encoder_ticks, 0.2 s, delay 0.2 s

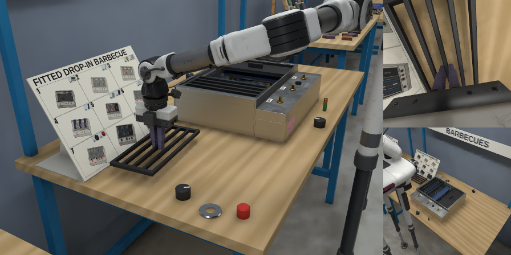R joints -83 91 110 88 88 70 83, 656 368 41, 0 0 -100, -100 -5 0, 9. Torso joints 669. Base. Camera 84 1170 543, 45 -79 -42, -87 -49 -2
1098,3084,3294,3046,3051,2849,2996,9,669,0,0,2048

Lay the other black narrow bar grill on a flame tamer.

1067,3175,3207,3202,2995,2916,2760,0,669,0,0,2048
